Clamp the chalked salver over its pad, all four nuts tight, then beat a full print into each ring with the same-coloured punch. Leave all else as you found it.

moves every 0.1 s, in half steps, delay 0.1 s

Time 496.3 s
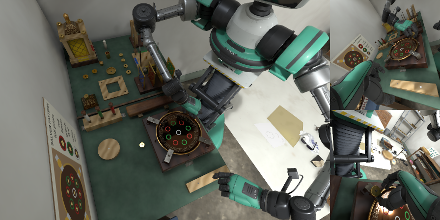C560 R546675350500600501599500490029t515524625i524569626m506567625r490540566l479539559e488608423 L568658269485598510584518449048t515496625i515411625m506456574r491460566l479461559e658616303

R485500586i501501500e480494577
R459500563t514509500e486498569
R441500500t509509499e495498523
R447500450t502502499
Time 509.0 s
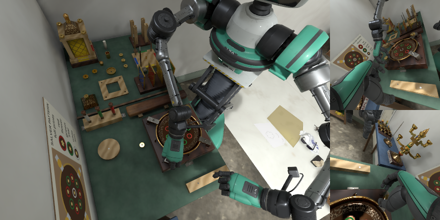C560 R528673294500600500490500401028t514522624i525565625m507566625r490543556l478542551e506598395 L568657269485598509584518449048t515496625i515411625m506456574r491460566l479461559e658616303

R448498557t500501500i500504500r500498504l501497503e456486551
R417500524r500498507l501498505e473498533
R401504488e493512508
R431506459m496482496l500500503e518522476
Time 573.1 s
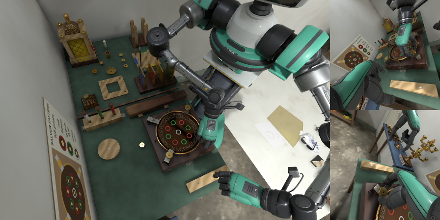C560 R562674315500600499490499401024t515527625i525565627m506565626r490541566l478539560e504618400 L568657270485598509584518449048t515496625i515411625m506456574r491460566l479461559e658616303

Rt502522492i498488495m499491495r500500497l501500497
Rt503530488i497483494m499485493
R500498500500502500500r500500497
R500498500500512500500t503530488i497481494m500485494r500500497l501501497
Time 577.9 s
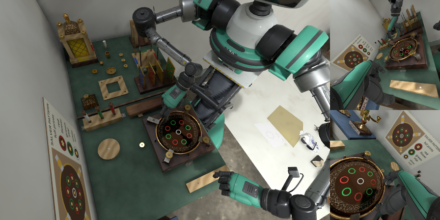C560 R521666346500600499427500432067t515506624i524587625m506588625r490541566l479539559e486615431 L568657270485598509584518449048t515496625i515411625m506456574r491460566l479461559e658617303

R411500568502512501500e489482599
R411500568500512500500e498484600
R410500566500512500500e505482596
R410500566500512500500e511480592
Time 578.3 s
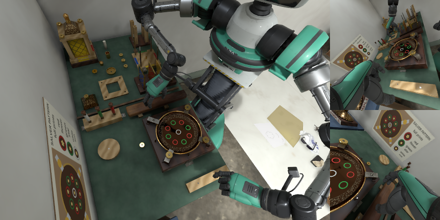C560 R503666359500600500422500438067t515506624i524587625m506588625r490541566l479539559e484612452 L568657270485598509584518449048t515496625i515411625m506456574r491460566l479461559e658617303

R411500568502512501500
R411500568502512501500
R411500568500512500500
R410500566500512500500
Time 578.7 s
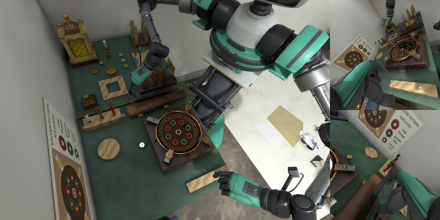C560 R484666372500600500417500445067t515506624i524587625m506588625r490541566l479539559e487608470 L568657270485598509584518449048t515496625i515411625m506456574r491460566l479461559e658616303

R412498566500512500500
R412498566500512500500
R411498568499512502500
R411500568499512502500
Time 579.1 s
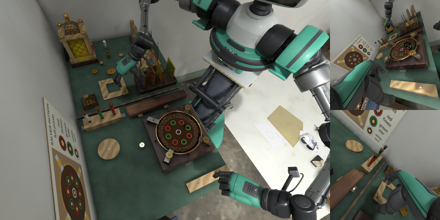C560 R465666386501600500412501452067t515506624i524587625m506588625r490541566l479539559e492605483 L568657270485598509584518449048t515496625i515411625m506456574r491460566l479461559e658616303

R412502566500512500500
R412504566500512500500
R412514565500512500500
R414526565500512500500
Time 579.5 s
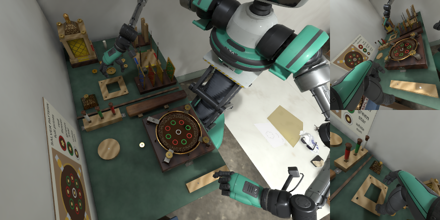C560 R447667399500600500409500459067t515506624i524587625m506588625r490541566l479539559e496603490 L568657270485598509584518449048t515496625i515411625m506456574r491460566l479461559e658616303

R417540562502512501500
R422548559501510503500
R426554556499510502500
R426556556499510502500
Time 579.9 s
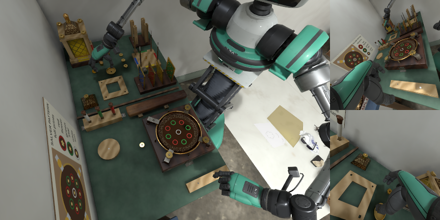C560 R429674412501600500406501467067t515506624i524587625m506588625r490541566l479539559e496603490 L568657270485598509584518449048t515496625i515411625m506456574r491460566l479461559e658616303

R426554554499510502500
R434550550500510500500e483510474
R450536539500508500500
R466520523
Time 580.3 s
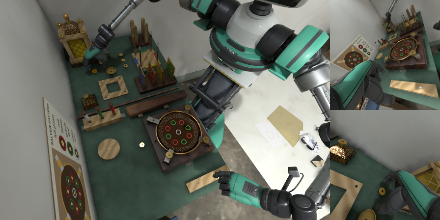C560 R415685423501600500404501474067t515506624i524587625m506588625r490541566l479539559e494606486 L568657270485598509584518449048t515496625i515411625m506456574r491460566l479461559e658616303

R486512512501502503500
hold
hold
hold
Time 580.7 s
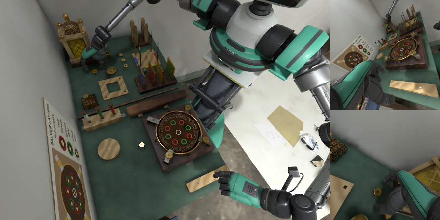C560 R410688426500600500403500476067t515506624i524587625m506588625r490541566l479539559e493607484 L568657270485598509584518449048t515496625i515411625m506456574r491460566l479461559e658616303

R500512494t500506500i500494500m500494500
R498522487t500511500i500488500m500489500
R498530487t500512500i500488500m500488500
R499528491t500511500i500488500m500488500
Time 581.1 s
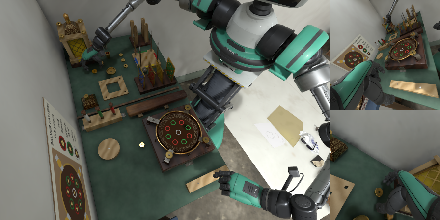C560 R410691425500600500403500476057t515511624i524582625m506583625r490541566l479539559e492608483 L568657270485598509584518449048t515496625i515411625m506456574r491460566l479461559e658616303

R501524498t500510500i500488500m500488500
R500516500t500509500i500488500m500488500
Rt500510500i500489500m500489500
Rt500510500i500495500m500495500
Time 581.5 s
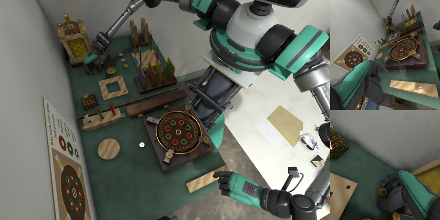C560 R410695424500600500403500476032t515522624i524569625m506569625r490541566l479539559e491610480 L568657270485598509584518449048t515496625i515411625m506456574r491460566l479461559e658616303

Rt501503499i499498499m500499499
Rt502513496i498495498m500495497r500500498l500500498
Rt503521492i498489496m500490495r500500497
Rt502524491i498488496m500489495l500500497
